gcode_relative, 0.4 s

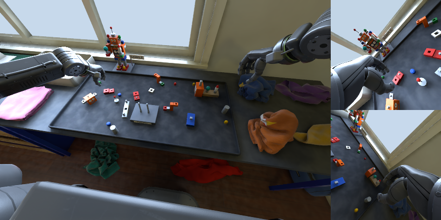R 537 -207 281, 1 1 -100, 95 30 1, 32, tips 13 18 104, 18 62 105, 3 63 105, -10 62 102, -23 64 92. L 592 393 142, 3 12 -99, -100 -4 -4, 31, tips 13 -20 104, 19 -62 105, 5 -64 105, -8 -33 55, -18 -33 49. Base. Camera 169 11 550, 58 9 -81, 14 -99 0

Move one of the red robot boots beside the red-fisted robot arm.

T1 G91 G1 X-22.6 Y-69.4 Z-2.7 A-0.1 B0.1 C7.6 S19.2
T1 M100 (thumb) 0.3 4.0 0.5
T1 M100 (index) 0.0 -1.6 -0.2
T1 M100 (middle) 0.0 -1.5 0.0
T1 M100 (ring) 0.0 -1.0 0.0
T1 M100 (little) 0.1 -4.8 0.0
T2 G91 G1 X30.2 Y22.9 Z-61.9 A3.1 B-0.6 C11.0 S42.1
T2 M100 (thumb) 0.1 1.5 -0.2
T2 M100 (index) -0.2 -1.5 -0.2
T2 M100 (middle) 0.0 -1.1 -0.5
